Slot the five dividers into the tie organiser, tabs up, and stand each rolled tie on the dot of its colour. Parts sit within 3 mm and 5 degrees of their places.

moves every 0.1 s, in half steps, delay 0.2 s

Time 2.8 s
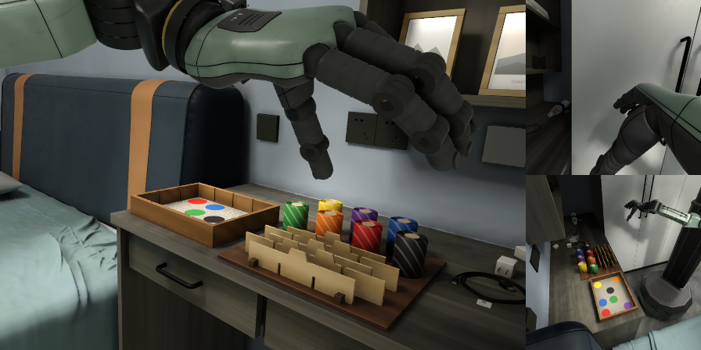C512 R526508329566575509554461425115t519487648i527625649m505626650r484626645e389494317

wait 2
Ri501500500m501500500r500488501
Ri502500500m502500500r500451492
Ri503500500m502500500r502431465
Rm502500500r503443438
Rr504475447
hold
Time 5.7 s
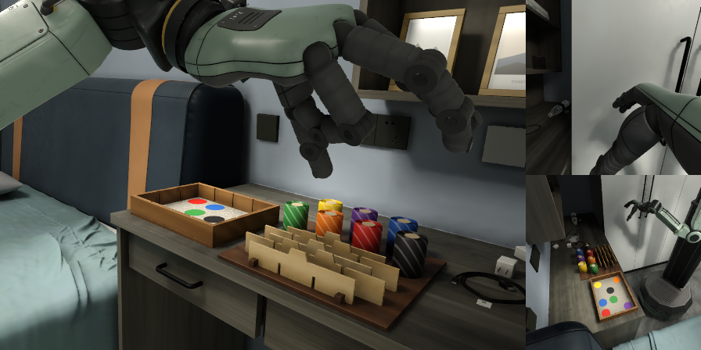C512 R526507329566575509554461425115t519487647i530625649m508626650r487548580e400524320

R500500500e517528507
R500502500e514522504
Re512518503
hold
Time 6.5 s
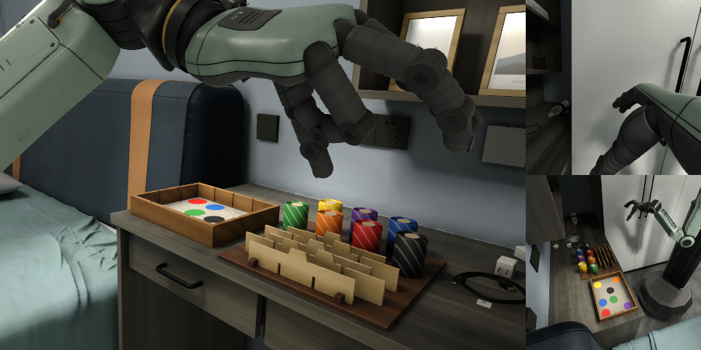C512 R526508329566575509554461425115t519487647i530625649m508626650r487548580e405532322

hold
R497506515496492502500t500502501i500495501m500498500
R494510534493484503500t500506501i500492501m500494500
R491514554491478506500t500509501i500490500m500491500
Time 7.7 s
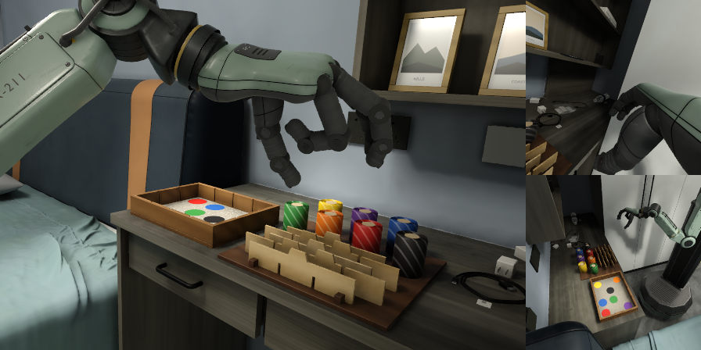C512 R521517359549585520586458469073t520505649i530596650m508599650r487548580e404532322

R493520558487466508500t500511500i500489500m500489500
R494522556486466510500t500511500i500490500m500489500
R494520553486466510500t500511500i500490500m500489500
R493522551487466508500t500511500i500494500m500490500
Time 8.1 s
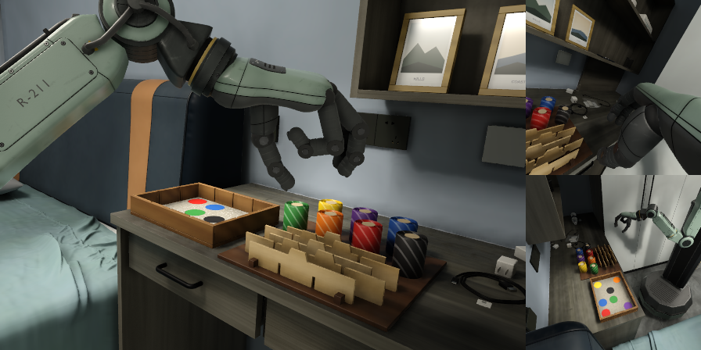C512 R519521372537590522593463497046t520518649i530582650m508585650r487548580e408532324

R495520547487466508500t500511500i500494500m500495500
R496522546487466508500t500511500i500495500m500495500
R496520546487466508500t500511500m500496500
R496522543486466510500t500504499i500496499m500496499
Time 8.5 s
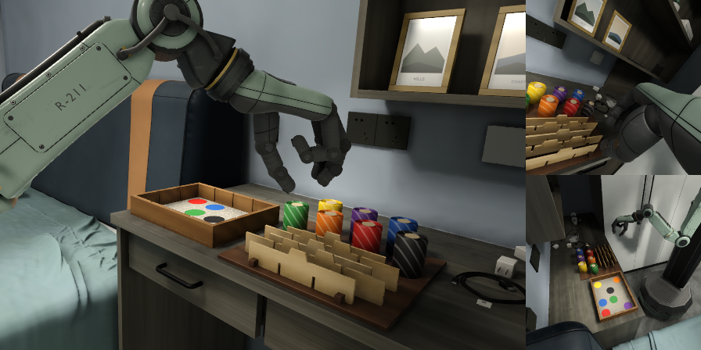C512 R518526383526595520592470524023t520532649i530573650m508575650r487548580e414532327

R495522540486466510500t501514495i499492497m500491496r500501497
R496522538487466508500t500502500i500501500m500499500r500501500
R497522537487466508500t500502500i500501500m500500501
R498522532487466508500t500508498i500497499m500497499r500500498
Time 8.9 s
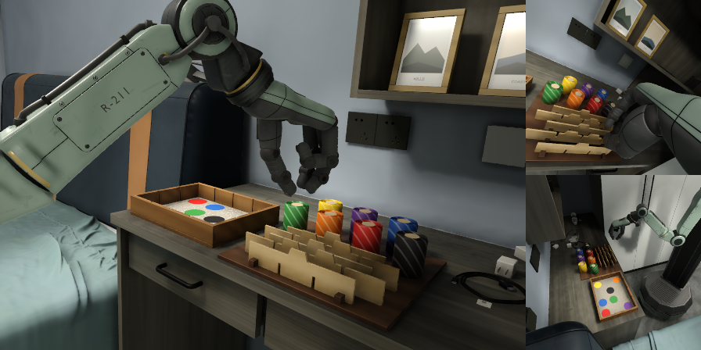C512 R516532393513598513583481553007t520542647i530569649m508569649r487549579e422530331

R496522531487466508500t499498501i501502501m500502501r500499501
R497524529487466508500t499496502
R497526529487470508500r500500502
R496532531492482504500
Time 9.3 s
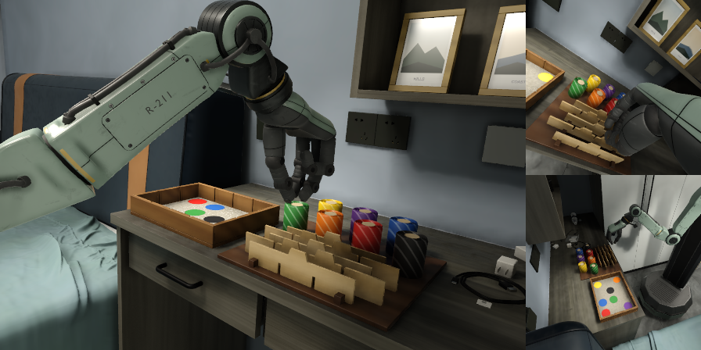C512 R515538399504600505567493574011t519541648i531571650m508571650r487548580e430527336

R496536528
R496524517
R497508505
hold
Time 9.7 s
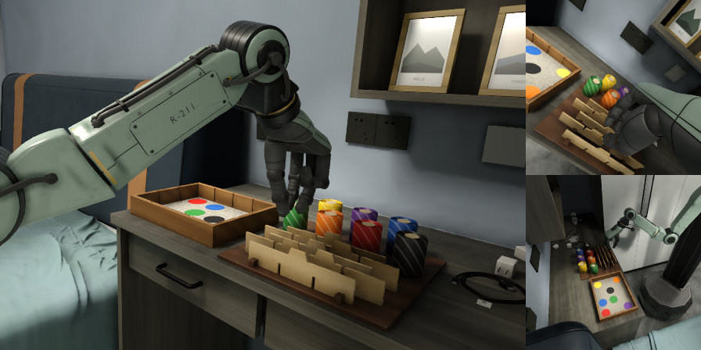C512 R515543404503600503563496578012t519540649i531571650m508572650r487548580e432527338

hold
R504516508
R507532514
R508540517501498503500
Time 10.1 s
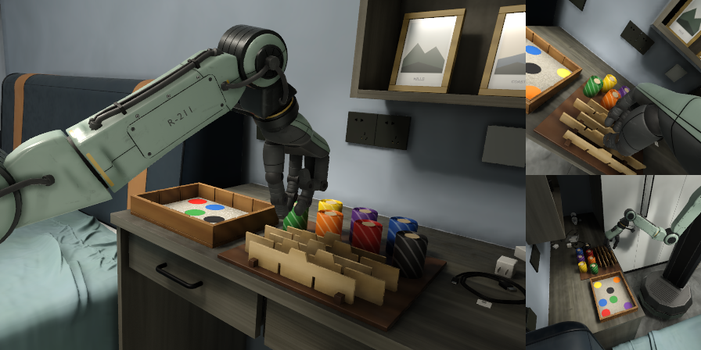C512 R515546405503600503563496578012t519540649i531571650m508572650r487548580e431527338

R508538517
R505530511
R501524503
R498528499
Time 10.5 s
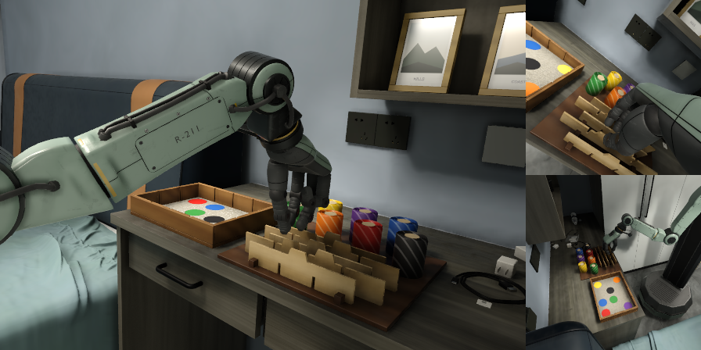C512 R517554408502600503562496578012t519540649i531571650m508572650r487548580e431527338

R500532500t500503500i500497500m500498500
R500528500t500506500i500494500m500495500
R500518500t500506500i500494500m500494500
Rt500506500i500493500m500494500
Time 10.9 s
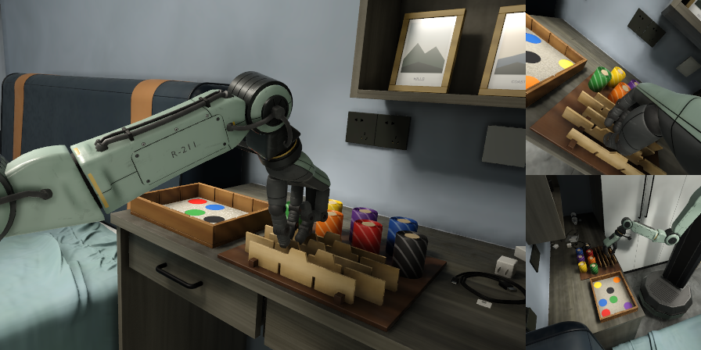C512 R517560408502600504562496578004t519544649i531567651m508568650r487548580e430527337

R498502499t500502499i499498499m500497499
Rt501505498i499497498r500500499
Rt501509497i499496498m500498498r500500496
R500496500t501510497i499495498m500497498
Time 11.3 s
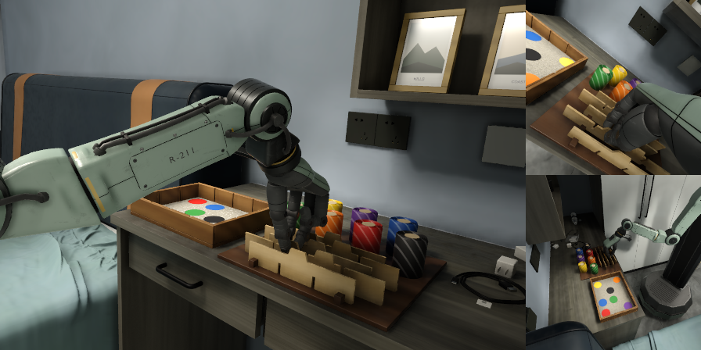C512 R516560408502600504562496578001t519546649i531565650m508565650r487549579e429528337

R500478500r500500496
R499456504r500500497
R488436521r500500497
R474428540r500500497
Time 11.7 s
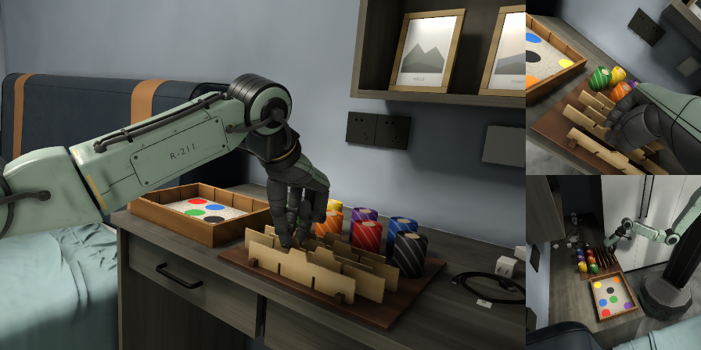C512 R516554409502600504562496578000t519546649i531565650m508566650r487549574e430527338

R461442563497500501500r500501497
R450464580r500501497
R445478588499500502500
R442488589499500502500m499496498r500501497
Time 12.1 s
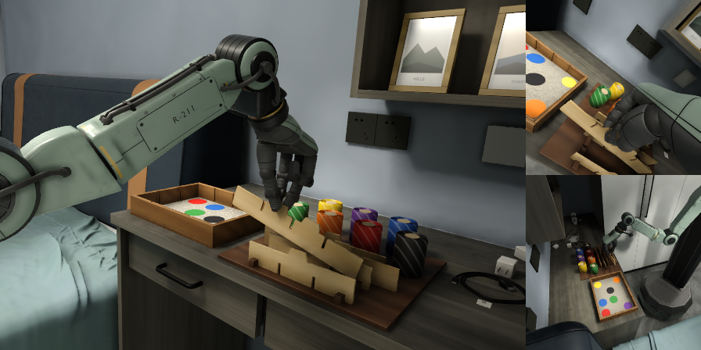C512 R508543421502600503562497578000t519546649i531565650m508566650r487549571e432525345

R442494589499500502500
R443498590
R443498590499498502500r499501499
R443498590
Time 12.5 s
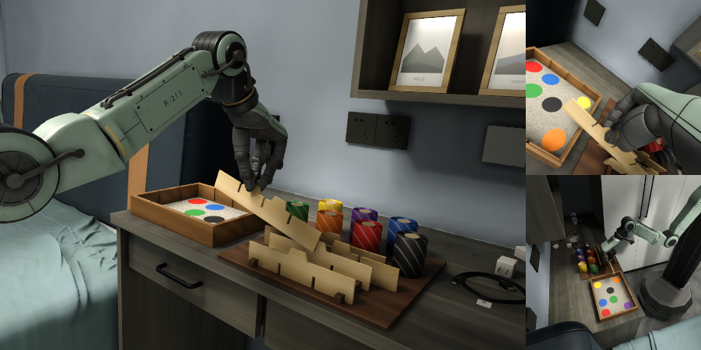C512 R494542443501600501563499578000t519546649i531566650m508565649r487550568e430523354

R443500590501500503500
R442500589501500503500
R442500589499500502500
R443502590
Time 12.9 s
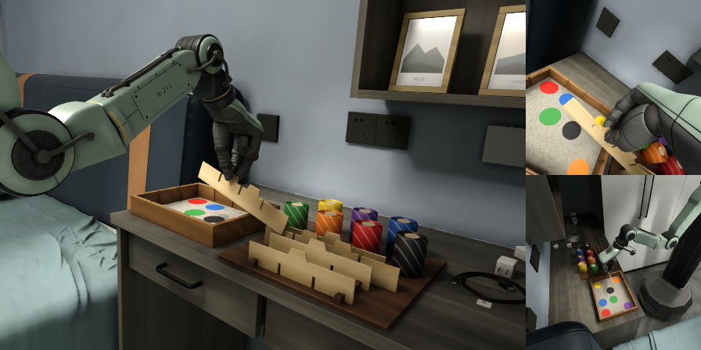C512 R483542461499600500562501578000t519546649i531565650m508565649r486551567e429518366

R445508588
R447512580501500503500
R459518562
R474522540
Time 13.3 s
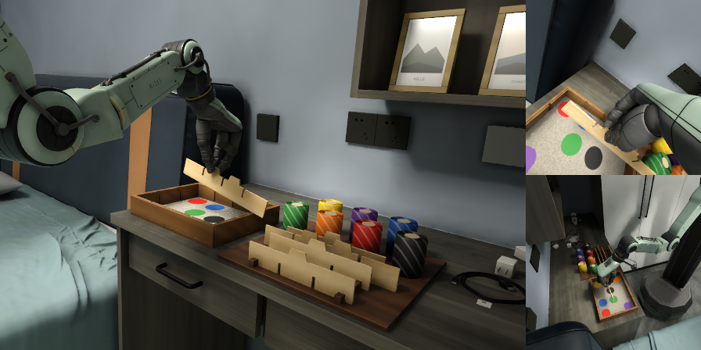C512 R471543480498600499563503578000t519546649i531565650m508565649r486551567e426512378

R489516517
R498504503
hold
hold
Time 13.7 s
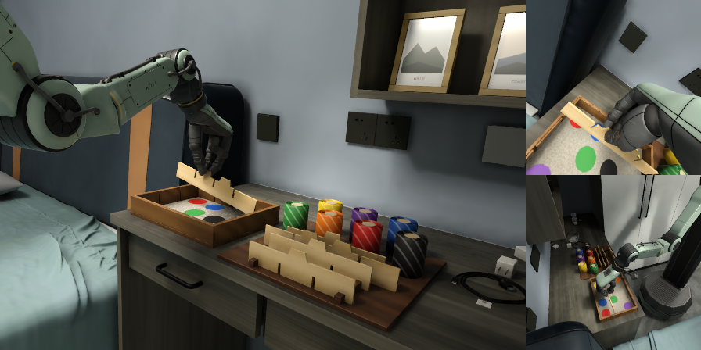C512 R467546485497600499563503578000t519546649i531565650m508566649r486551567e425510381

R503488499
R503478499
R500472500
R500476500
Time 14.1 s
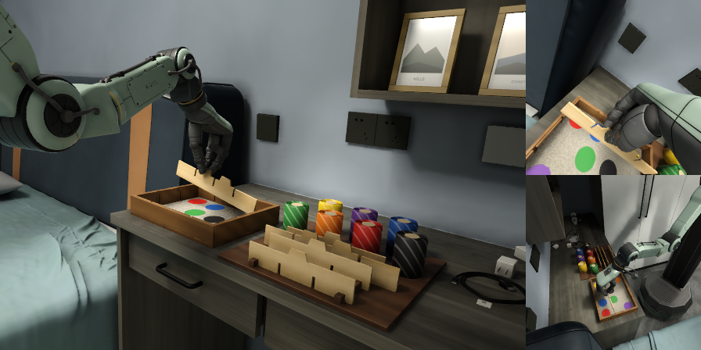C512 R468544485497600499563502578000t519546649i531565650m508566649r486551567e425510382

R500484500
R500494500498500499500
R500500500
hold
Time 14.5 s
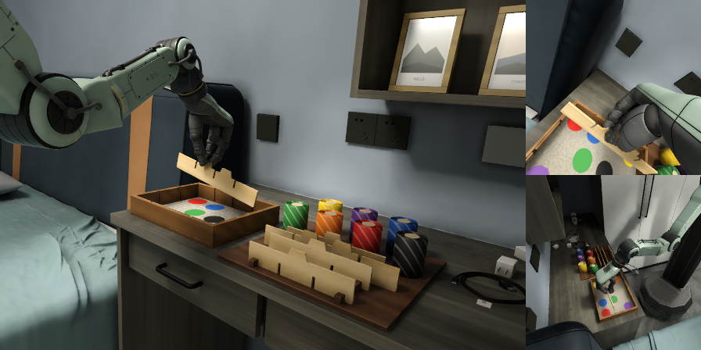C512 R468541485498600499563502578000t519546649i531565650m508566649r486551567e425509382

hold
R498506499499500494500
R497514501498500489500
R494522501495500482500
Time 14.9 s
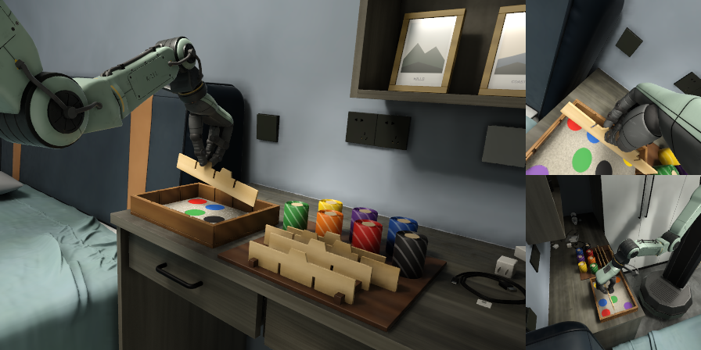C512 R468541485499600498563502578000t519546649i531565650m508566649r486551567e425509382

R494526501493502478500
R494524501493502481500t500509497m500497499
R494518501495500485500
R498512499497500491500
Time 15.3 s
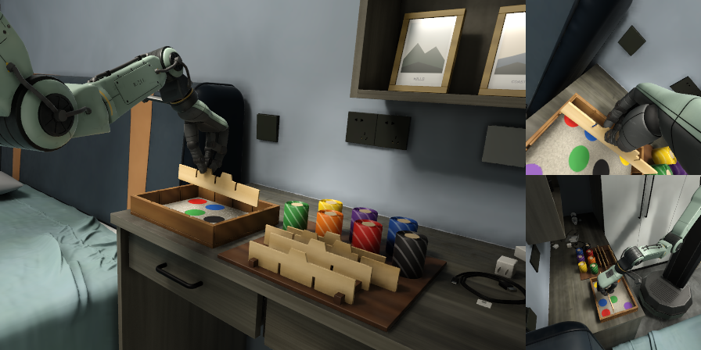C512 R467546485513599494563497577000t519546649i531565650m508566650r486551567e421510382

R500508500
R500506500
R499508502
R499508502499500497500
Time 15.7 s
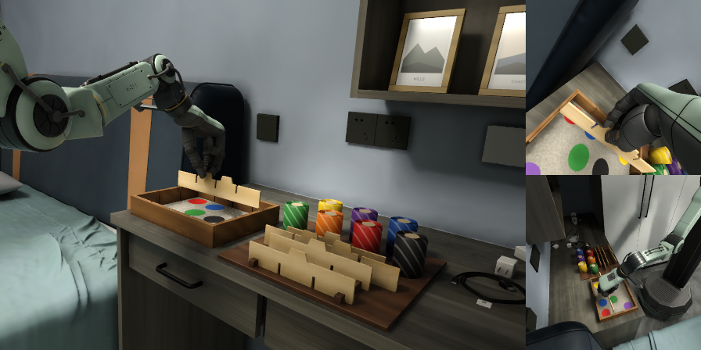C512 R467548485517598492563495577000t519547648i531565650m508566650r486551567e419510382

R499508502
R498506499500500500500
R498506499501500503500
R501508498502500504500
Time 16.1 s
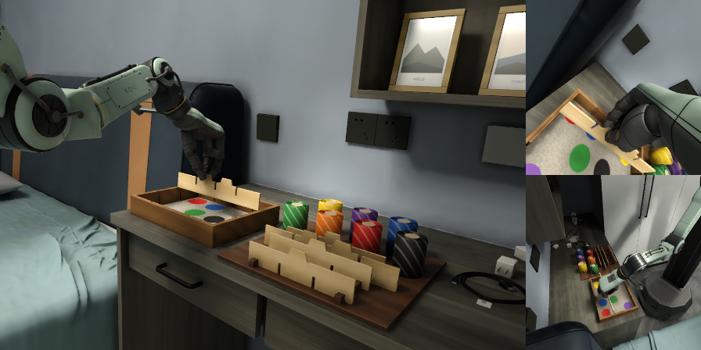C512 R467550485518598492563495577000t519547648i531565650m508566650r486551567e419510382

R504508498502500504500
R502508497
R502510497501500503500
hold
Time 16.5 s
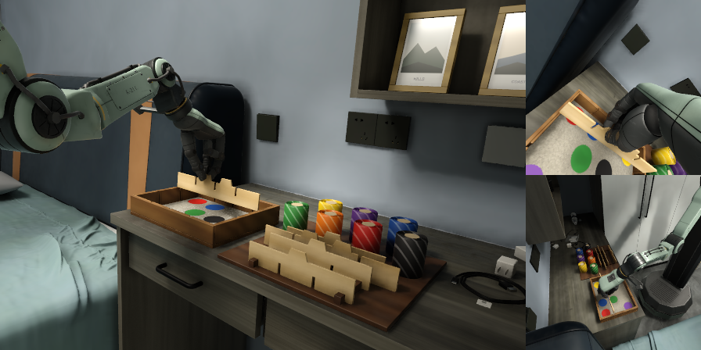C512 R467550486516599494563495577000t518547648i531565650m508566650r486551567e419511382

hold
R502508497
hold
R502506497
R502496497
R502488497
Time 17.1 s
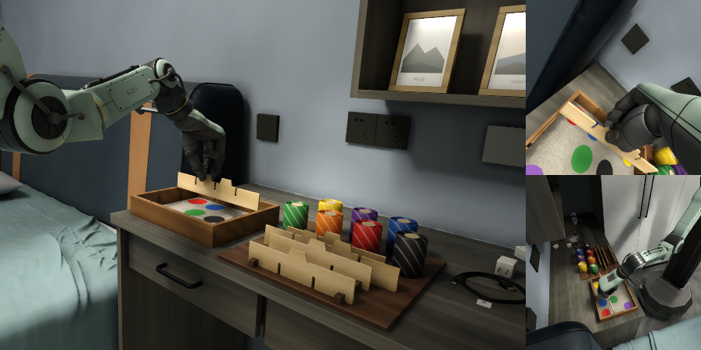C512 R467550486515599494563495577000t519547648i531565650m508566650r486551567e420511381

R501488498
hold
hold
hold
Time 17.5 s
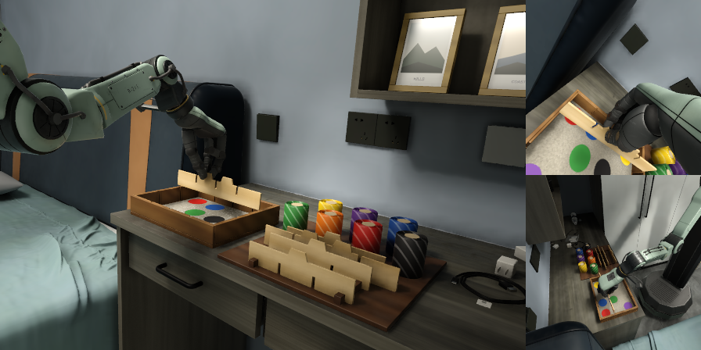C512 R467548485515599494563495577000t518547648i531565650m508566650r486551567e420511381

R497498501500504493500
R496498499500508488500t502509498i499496499m500495498
R496500499501506491500
R498504499
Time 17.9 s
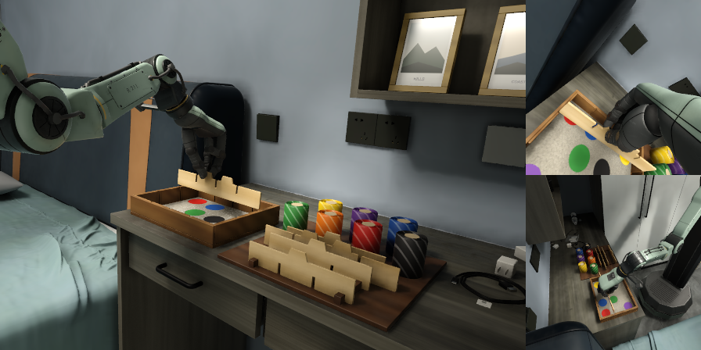C512 R467548485518598494565493576000t518547648i531565650m508566650r486551567e418511382

R500508500498500499500
R500508500498500499500
R499506502499500497500
R497508501
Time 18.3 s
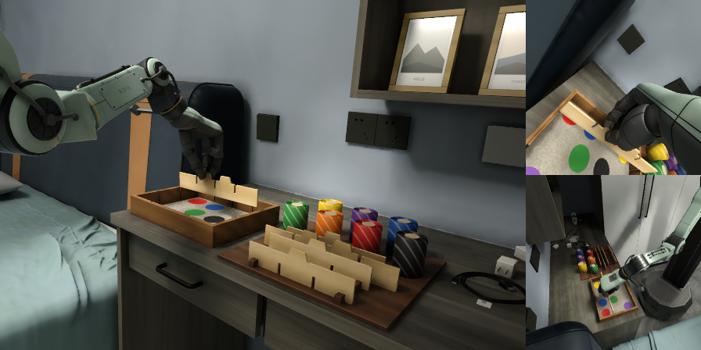C512 R467549485521598493566492575000t519547649i531565650m508566650r486551567e418511381

R496508502500500500500
R496506502501500503500
R497506501502500504500
R498506499502500504500
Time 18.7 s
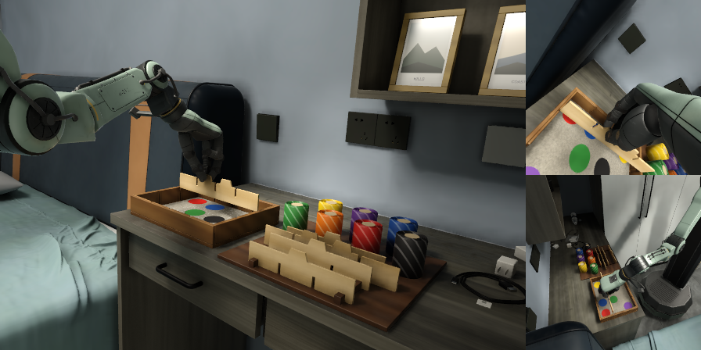C512 R467550485521598493566491575000t518547649i531565650m508566650r486551567e418511381

R500508500t504509497
R500508500501500503500
hold
hold
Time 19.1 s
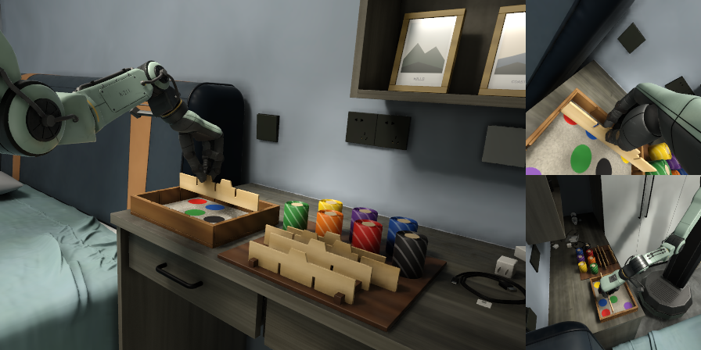C512 R467551485520598494566491575000t518547649i531565650m508566650r486551567e418512381

R500498500
R498492499
R500492500
hold
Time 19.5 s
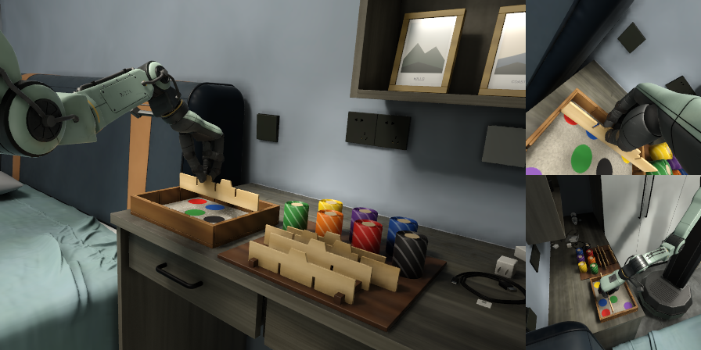C512 R467550485519598495566491575000t519547649i531565650m509566650r486551567e418512381

hold
hold
R500492500
R500486500
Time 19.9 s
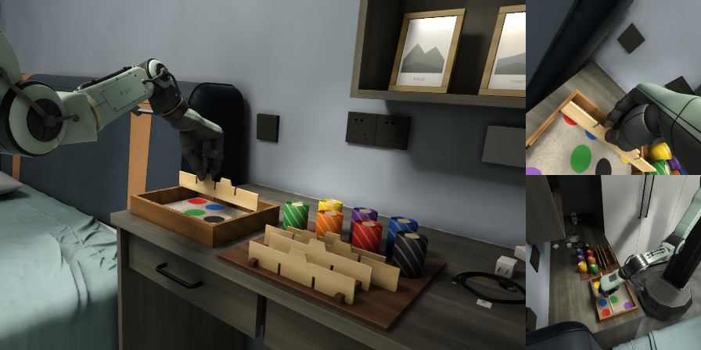C512 R467550485519598495566492575000t519547649i531565650m509566650r486551567e418512381

hold
hold
R500500500
hold
